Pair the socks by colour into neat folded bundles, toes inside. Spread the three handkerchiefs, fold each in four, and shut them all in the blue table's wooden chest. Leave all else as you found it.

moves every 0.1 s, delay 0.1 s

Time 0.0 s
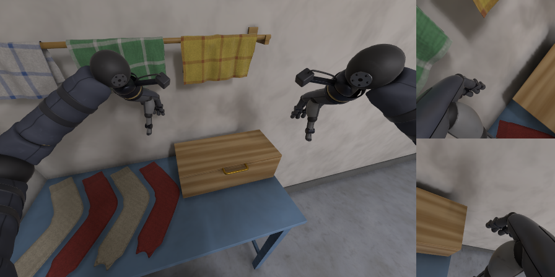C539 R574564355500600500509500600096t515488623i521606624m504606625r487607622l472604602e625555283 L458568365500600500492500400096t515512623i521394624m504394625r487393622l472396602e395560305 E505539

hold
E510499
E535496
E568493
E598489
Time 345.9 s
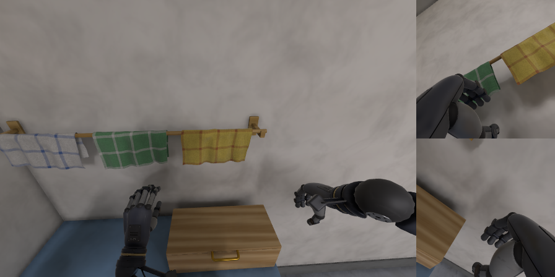C527 R577600332500600506493494600040t515519624i521574625m504575626r488575622l473577609e641557253 L463594340507513599506599487040t515481625i521426625m504425625r488425622l472423609e394616245 E497528

R503502496501500501500 L507494499514500500500
R504503496 L507494499515500501500
R504503495 L506494499515500502500
R504502495 L507494499515501502500
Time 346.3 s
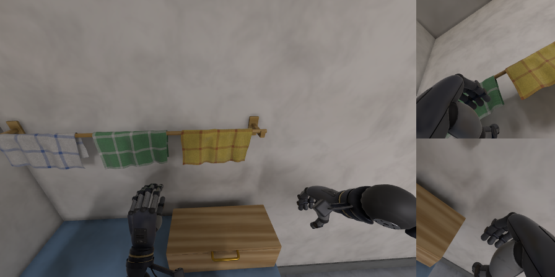C527 R578601330499600507493493599040t515519624i521574625m504575626r488575622l473577609e642555249 L466590340506490599504599510040t515481625i521426625m504425625r488425622l472423609e398619248 E497528

R503502496501500500500 L507494499516502503500
R504503496 L507494499516502503500
R504502496 L507495498516502503500
R504502496 L508495497517502504500
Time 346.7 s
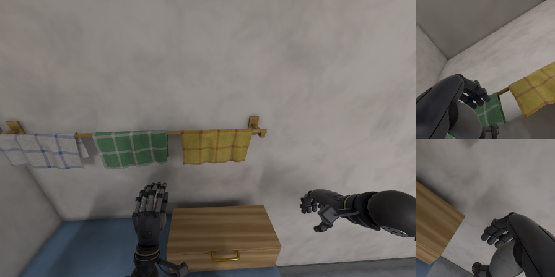C527 R580602328499600508493492599040t515519624i521574625m504575626r488575622l473577609e642552245 L469587339510466594500594534040t515481625i521426625m504425625r488425622l472423609e400619255 E497528

R504502496 L508495497516502504500
R503502497501500500500 L506496498513501503500
R502501498 L504497498509501502500
L502499499505501501500
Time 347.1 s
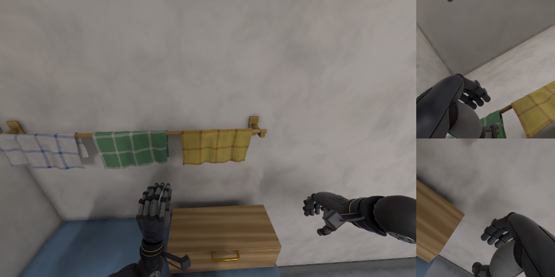C527 R581603327499600509493491599040t515519624i521574625m504575626r488575622l473577609e642551242 L472584338514449585497585552040t515481625i521426625m504425625r488425622l472423609e403618260 E497528

R500500499
L500500500
hold
R499500501500500501500
R493500504500502507500
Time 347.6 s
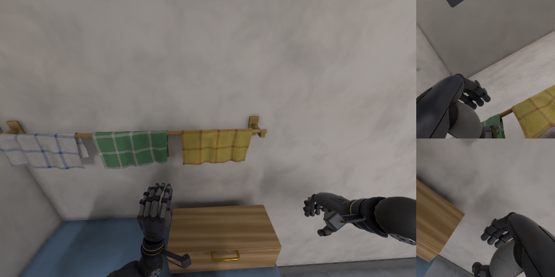C527 R581603327499600509493491599040t515519624i521574625m504575626r488575622l473577609e642551242 L473584338515448584497584553040t515481625i521426625m504425625r488425622l472423609e403618261 E497528

R486500506501505513500
R483500507501506515500
R483499508500506516500
R484498507500506516500
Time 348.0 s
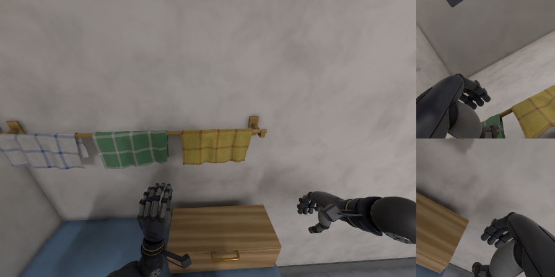C527 R575603330481598510502490599040t515519624i521574625m504575626r488575622l473577609e642552245 L473584338515448584497585553040t515481625i521426625m504425625r488425622l472423609e403618261 E497528

R484498507500506516500
R484498507500506516500
R485498506499505516500
R485497506498505516500
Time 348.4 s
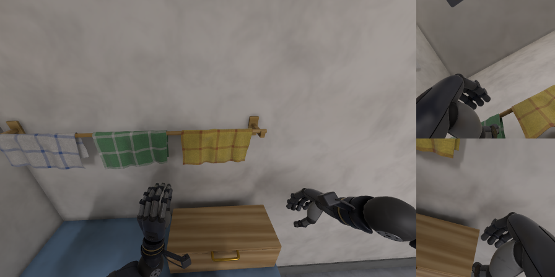C527 R568602333461591512512492599040t515519624i521574625m504575626r488575622l473577609e642554246 L473584338515448584497585553040t515481625i521426625m504425625r488425622l472423609e403618261 E497528

R485496506498506516500
R486496506498506516500
R487496505498505516500
R487495505497505516500
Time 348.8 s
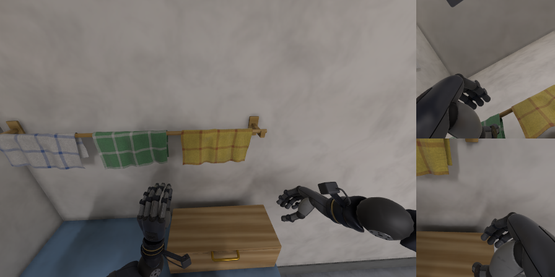C527 R559600336439578514523501597040t515519624i521574625m504575626r488575622l473577609e642556249 L473584338515448584497585553040t515481625i521426625m504425625r488425622l472423609e403618261 E497528

R487495505497505516500
R487495505497504516500
R488495504496504517500
R489495504496504517500
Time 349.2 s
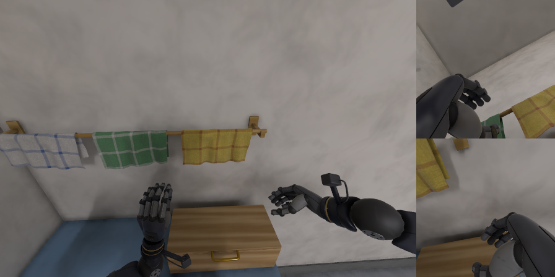C527 R554597338424563515527510596040t515519624i521574625m504575626r488575622l473577609e641558251 L473584338515448584497585553040t515481625i521426625m504425625r488425622l472423609e403618261 E497528

R489494504496504516500
R490494504495504516500
R490494504494504516500
R491494503494504516500
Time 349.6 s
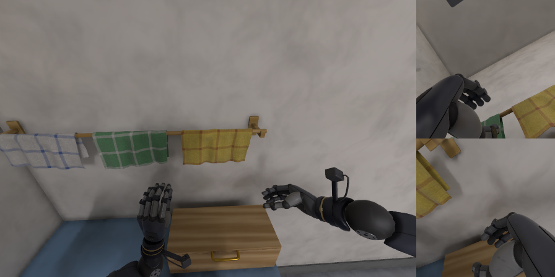C527 R548594340410541516529527592040t515519624i521574625m504575626r488575622l473577609e641560254 L473584338515448584497585553040t515481625i521426625m504425625r488425622l472423609e403618261 E497528

R492494503495503516500
R492494503494503516500
R492494503494503516500
R493494503494503516500
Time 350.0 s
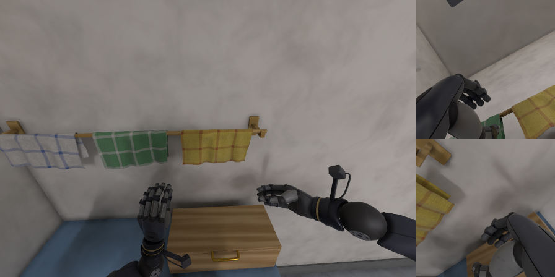C527 R543590341404519518525542587040t515519624i521574625m504575626r488575622l473577609e640563255 L473584338515448584497585553040t515481625i521426625m504425625r488425622l472423609e403618261 E497528

R494494503493502516500
R494494503493502516500
R494494502493502517500
R495495502492501516500
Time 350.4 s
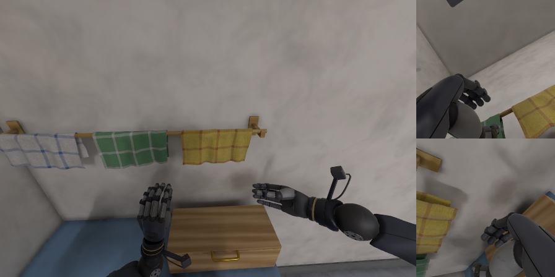C527 R541587343402497521516556581040t515519624i521574625m504575626r488575622l473577609e639566257 L473584338515448584497585553040t515481625i521426625m504425625r488425622l472423609e403618261 E497528

R496495502492501516500
R496495502492501516500
R496496502492501516500
R497495502492501515500
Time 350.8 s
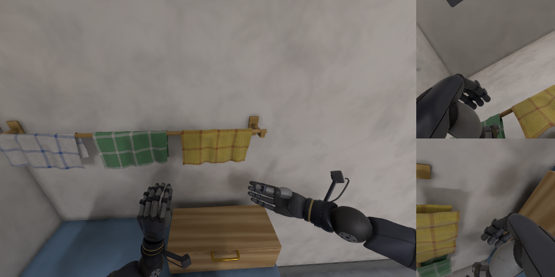C527 R539584344406475524501568573040t515519624i521574625m504575626r488575622l473577609e639569258 L473584338515448584497585553040t515481625i521426625m504425625r488425622l472423609e403618261 E497528

R497495502492500515500
R497495502492500516500
R498496502491499516500
R498497501491499515500
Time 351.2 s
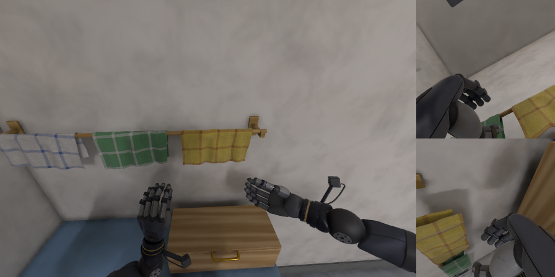C527 R538581345415457529484576563040t515519624i521574625m504575626r488575622l473577609e638569260 L473584338515448584497585553040t515481625i521426625m504425625r488425622l472423609e403618261 E497528

R499496501492499515500
R499497501491499516500
R499496501491498516500
R499498501491498515500
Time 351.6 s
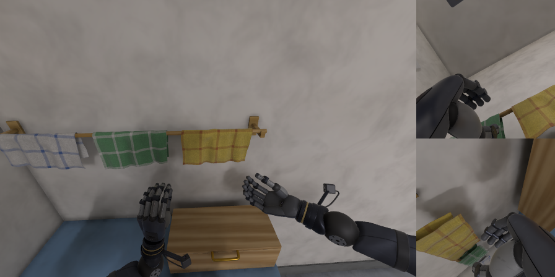C527 R538579346426442535464577552040t515519624i521574625m504575626r488575622l473577609e637569262 L473584338515448584497585553040t515481625i521426625m504425625r488425622l472423609e403618261 E497528

R500498501491498515500
R500498500491497515500
R500498500491497515500
R500499501491497515500
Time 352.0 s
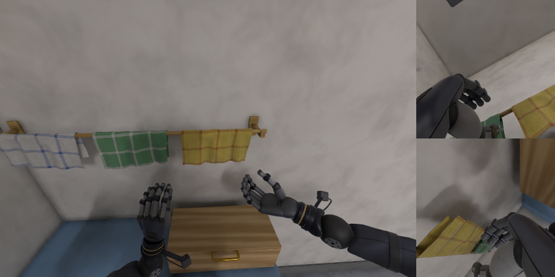C527 R538577346440432541444573540040t515519624i521574625m504575626r488575622l473577609e637571264 L473584338515448584497585553040t515481625i521426625m504425625r488425622l472423609e403618261 E497528

R500499500491496515500
R501499500491496515500
R501499500491496514500
R501500500491496514500
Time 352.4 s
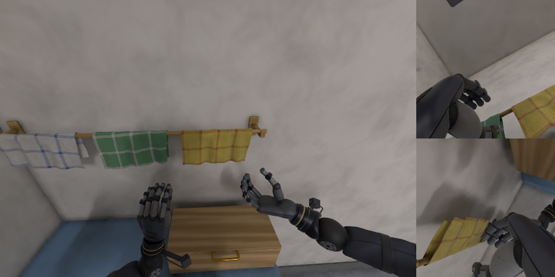C527 R539577347454426549427563526040t515519624i521574625m504575626r488575622l473577609e636572265 L473584338515448584497585553040t515481625i521426625m504425625r488425622l472423609e403618261 E497528

R501500500491495515500
R501500499491495515500
R501500499492495514500
R501501499492495514500
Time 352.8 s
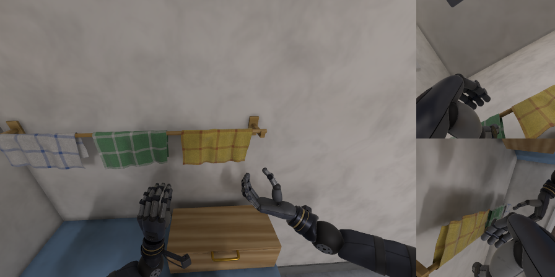C527 R540577347467425557413548512040t515519624i521574625m504575626r488575622l473577609e635574267 L473584338515448584497585553040t515481625i521426625m504425625r488425622l472423609e403618261 E497528

R501501499492494514500
R501501499492494514500
R501501499492494514500
R501501498492493514500
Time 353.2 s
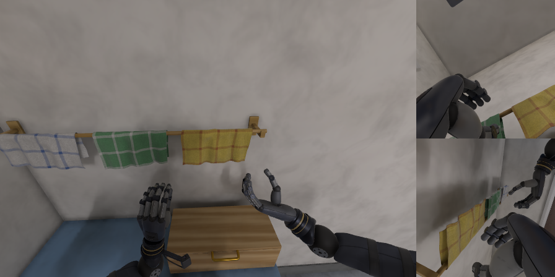C527 R541577347478426564404528499040t515519624i521574625m504575626r488575622l473577609e634577268 L473584338515448584497585553040t515481625i521426625m504425625r488425622l472423609e403618261 E497528

R502501498492493514500
R502502498492493514500
R502502498493493513500
R501501498496496508500
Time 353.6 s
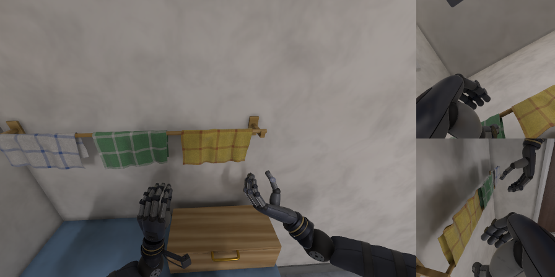C527 R542578346486431571401506486040t515519624i521574625m504575626r488575622l473577609e632579269 L473584338515448584497585553040t515481625i521426625m504425625r488425622l472423609e403618261 E497528

hold
hold
R500500499497496506500
R501501498494493512500
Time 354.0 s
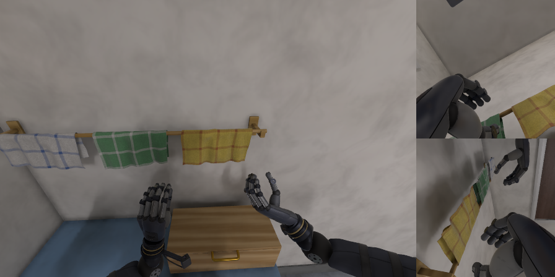C527 R542578346487432573402500483040t515519624i521574625m504575626r488575622l473577609e632579270 L473584338515448584497585553040t515481625i521426625m504425625r488425622l472423609e403618261 E497528

R502502498493492514500
R502502497493491514500
R502502496494491513500
R502502496494491513500
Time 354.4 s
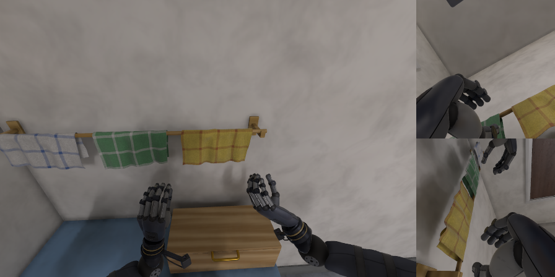C527 R543579345491439578407477471040t515519624i521574625m504575626r488575622l473577609e631582270 L473584338515448584497585553040t515481625i521426625m504425625r488425622l472423609e403618261 E497528

R502502496494491513500
R502502496494491513500
R502503495495491513500
R502503495495491513500
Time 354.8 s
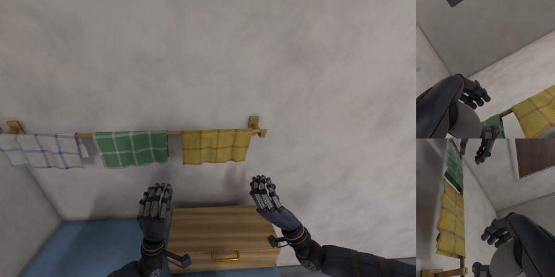C527 R544580343491445583419456462040t515519624i521574625m504575626r488575622l473577609e630584271 L473584338515448584497585553040t515481625i521426625m504425625r488425622l472423609e403618261 E497528

R502502495495490513500
R503502494496490513500
R503502494496490513500
R502502494496490512500
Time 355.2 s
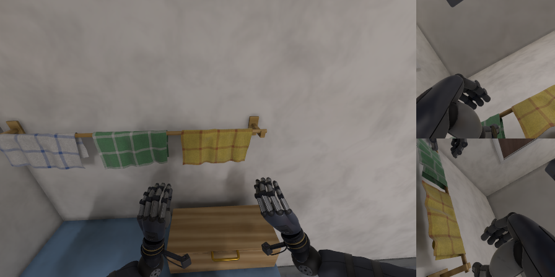C527 R546582341489449585436438455040t515519624i521574625m504575626r488575622l473577609e628587272 L473584338515448584497585553040t515481625i521426625m504425625r488425622l472423609e403618261 E497528

R503503494497490512500
R503503493497489512500
R503502493497489512500
R503502493497489512500
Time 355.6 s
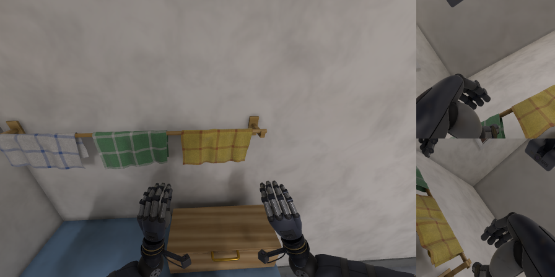C527 R547583338484451586457425449040t515519624i521574625m504575626r488575622l473577609e627589272 L473584338515448584497585553040t515481625i521426625m504425625r488425622l472423609e403618261 E497528

R504503492498489512500
R504503492498489512500
R504503492498489512500
R504503491499489512500
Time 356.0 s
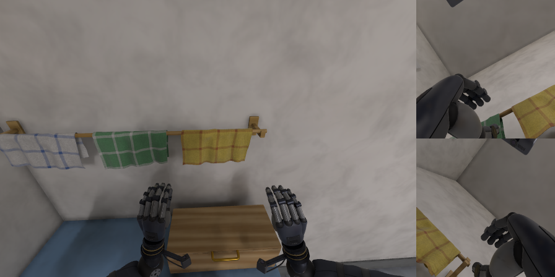C527 R548584334478451584481417447040t515519624i521574625m504575626r488575622l473577609e625592272 L473584338515448584497585553040t515481625i521426625m504425625r488425622l472423609e403618261 E497528

R504503491499489512500
R504502492499490510500
R502501495500494506500
hold
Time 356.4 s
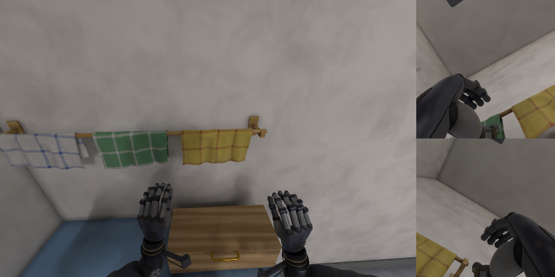C527 R550585331473449582501415447040t515519624i521574625m504575626r488575622l473577609e624593272 L473584338515448584497585553040t515481625i521426625m504425625r488425622l472423609e403618261 E497528

R500500500
hold
R500500501
R497500504 L502500502
R494500508 L504500505500500501500
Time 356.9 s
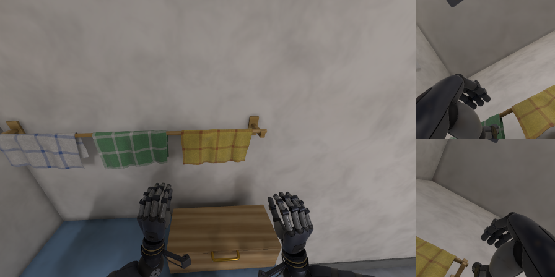C527 R549585331473448581504415447040t515519624i521574625m504575626r488575622l473577609e624594273 L473584338515448584497585553040t515481625i521426625m504425625r488425622l472423609e404618261 E497528

R492500512e492502511 L507500509
R489499516 L509500512
R489499518501500500500 L509500513
R490499517501499500500 L508500513
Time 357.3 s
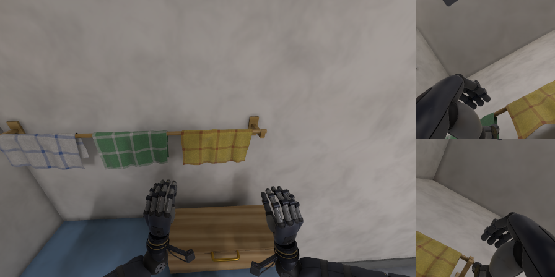C527 R545585338473447581504416446040t515519624i521574625m504575626r488575622l473577609e619596278 L476584343515448584496584553040t515481625i521426625m504425625r488425622l472423609e407619265 E497528

R490499517 L508500513500501501500
R490498517 L507499512
R490498517 L506499512
R491498518 L506500513
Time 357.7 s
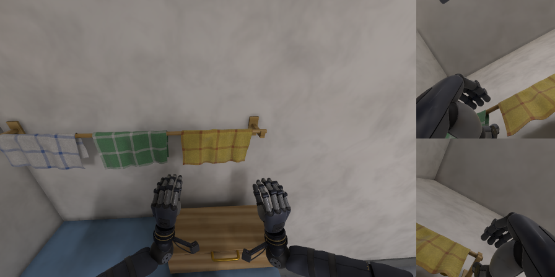C527 R540585345472447580504416446040t515519624i521574625m504575626r488575622l473577609e614598283 L479584348516448584496584554040t515481625i521426625m504425625r488425622l472423609e411618269 E497528

R492497518 L506500513
R493497517500500499500 L505499513
R493497517 L504498513501500500500
R493497517 L503499513
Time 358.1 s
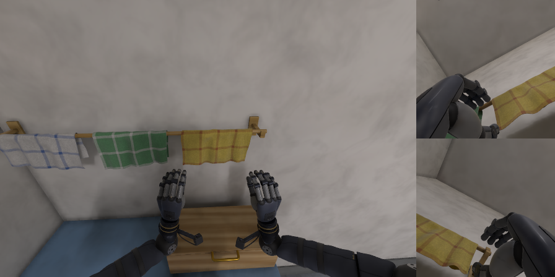C527 R537583354472447580504416446040t515519624i521574625m504575626r488575622l473577609e610599287 L482584354516447583496584554040t515481625i521426625m504425625r488425622l472423609e415618274 E497528

R494497518500500500500 L502498513
R494497518 L502497513
R494495518 L502495513
R495494518 L502494513
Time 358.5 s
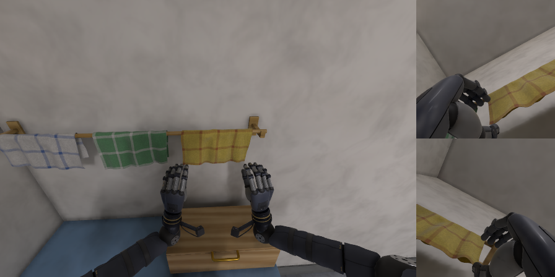C527 R534582362472447580504416446040t515519624i521574625m504575626r488575622l473577609e605599291 L483583360516447583496584554040t515481625i521426625m504425625r488425622l472423609e418616278 E497528

R496493518 L501494513
R496493517 L500494513
R497494513 L501495511
R498495509 L501497507
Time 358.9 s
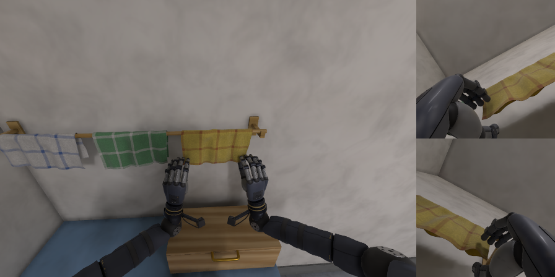C527 R532579369472447580504416446040t515519624i521574625m504575626r488575622l473577609e601598295 L483580366516447583496584554040t515481625i521426625m504425625r488425622l472423609e421614282 E497528

R499497505 L500498503
R500499501
hold
hold
hold
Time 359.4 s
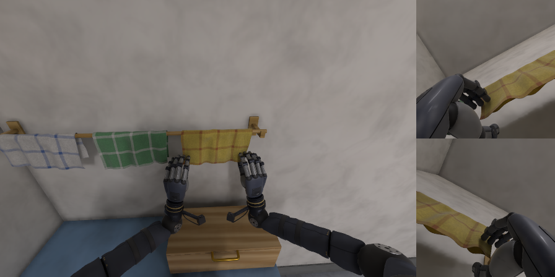C527 R532578370472447580504416446040t515519624i521574625m504575626r488575622l473577609e600598296 L483580367516447583496584554040t515481625i521426625m504425625r488425622l472423609e421614282 E497528

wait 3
Rt500505500i500495500m500494500r500495500l500495500 Lt500494500i500505500m500505500r500506500l500505500
hold
Rm500494500r500495500l500495500 Lt500494500i500505500m500505500r500506500l500505500
Rt500503500i500495500m500494500r500495500l500495500 Lt500495500i500505500m500505500r500506500l500505500
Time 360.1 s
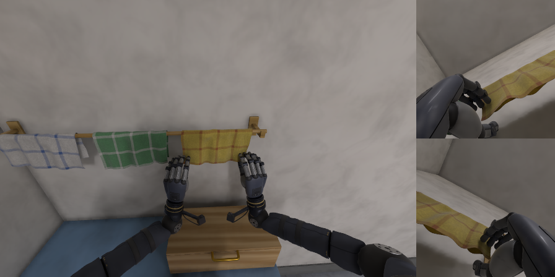C527 R532578370472447580504416446030t515524624i521569625m504569626r488570622l473572609e600598296 L483580367516447583496584554030t515475625i521431625m504430625r488431622l472428609e421614282 E497528

Rt500503500m500494500r500495500l500495500 Lt500495500i500505500m500505500r500506500l500505500
Rt500503500i500495500m500494500r500495500l500495500 Lt500495500i500505500m500505500r500506500l500505500
Rt500503500i500495500m500494499r500495500l500495500 Lt500495500i500506500m500505500r500506500l500505500
Rt500504500i500495500m500494500r500495500l500495500 Lt499495500i500506500m500505500r500506500l500505500
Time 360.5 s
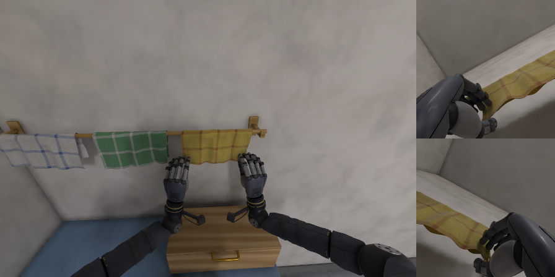C527 R532578370472447580504416446020t515527624i521564625m504561625r488564622l472566609e600598296 L483580367516447583496584554017t516469625i521437626m504436625r488438622l472434609e421614282 E497528

Ri500495500m500495500r500495500l500495500 Lt499495500i500506500m500505500r500506500l500505500
Rt500504500i500495500m500495500r500494500l500495500 Lt500495500i500506500m500505500r500506500l500505500
Rt500504500i500495500m500494500r500494500l500495500 Lt500494500i500506500m500505500r500506500l500506500
Rt499504500i500495500m500495500r500494500l500495500 Lt500494500i500506500m500505500r500506499l500506500
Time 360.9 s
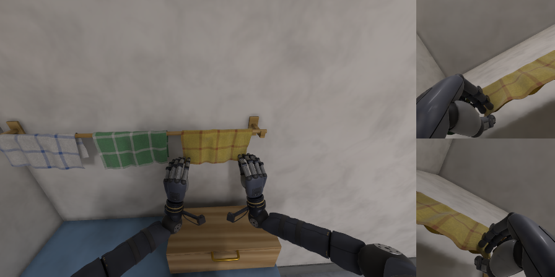C527 R532578370472447580504416446009t516531624i521558625m504555625r488557622l472559609e600598296 L483580367516447583496584554004t515463625i521445626m504443625r488446622l472441609e421614282 E497528

Rt499504500i500495500m500495500r500494500l500494500 Lt500494500i500506500m500505500r500506499l500506500
Rt500504500i500495500m500494500r500494500l500494500 Lt500493500i500507499m500505500r500505500l500506500
Rt500505500i500494500r500494500l500494500 Lm500505500l501506500
Rt500505500i500494499l501495500 Lt500493499m500506500
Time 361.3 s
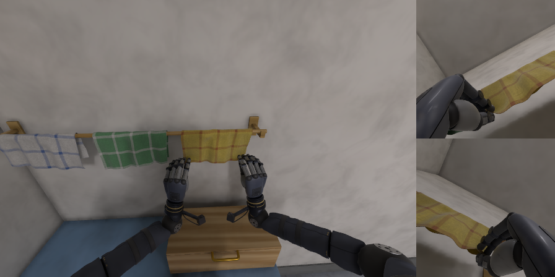C527 R532578370472447580504416446000t515536624i521552626m504548626r487550622l472552610e600598296 L483580367516447583496584554000t514460626i522448626m504448626r488452622l472448610e421614282 E497528

Rt500505500r500497499 Lt501492498i499506498m500503499
Rt500506500i500496499 Lt501486496i498509497m500504498
Rt500507500 Lt502481494i498512496m501505497
Rt500508499 Lt502479493i498513495m501506497
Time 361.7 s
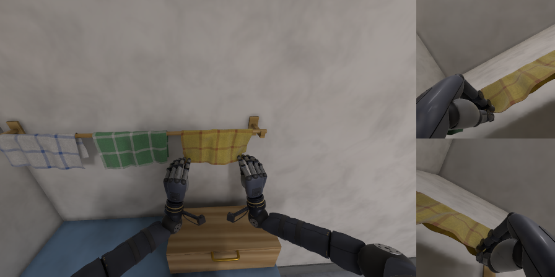C527 R532578370472447580504416446000t515538626i522550626m504548626r487547621l473549609e600598296 L483580367516447583496584554000t514459626i521449626m504450626r488453622l473451609e421614282 E497528

Rt501508497m500497498
Rt501513495i499492497m500495497
Rt502518493i498490496m501494497
Ri498490496
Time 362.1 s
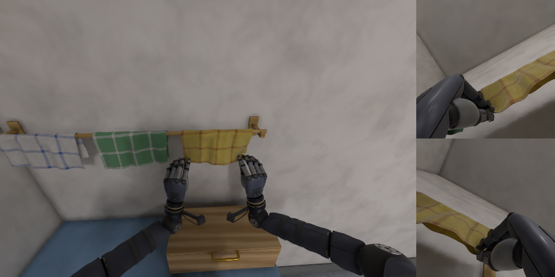C527 R532578370472447580504416446000t515540625i522550626m504547626r487547621l473549609e600598296 L483580367516447583496584554000t514459626i521449626m504449626r488453622l473451609e421614282 E497528

hold
hold
hold
R500501495 L500500496
R501502490 L500500491499500500500
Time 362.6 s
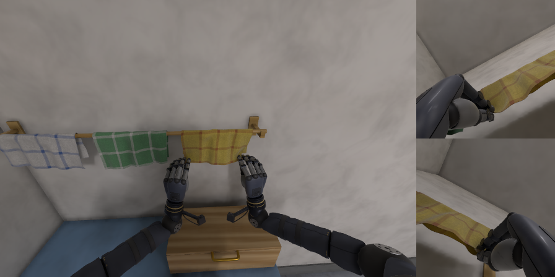C527 R532579369472447580504416446000t515540625i521550625m504547626r487547621l473549609e601598295 L483580366516447583496584554000t514459626i521449626m504449626r488453622l473451609e421614282 E497528

R502503485 L500501485
R502503482499500500500 L501500480
R501502480 L501501479499501500500
R501502480e511498493 L501501480
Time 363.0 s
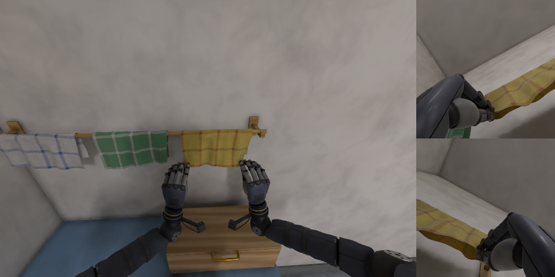C527 R533580362472448581504415447000t515540625i521550625m504547626r487547621l473549609e605599292 L483580359517448584496585553000t514459626i521449626m504449626r488453622l473451609e417616277 E497528

R502502480499500500500 L501501480499500500500
R502502480 L501501479499500500500
R502502479499499500500 L501501479499500500500
R502501479498499500500 L500500479499500500500
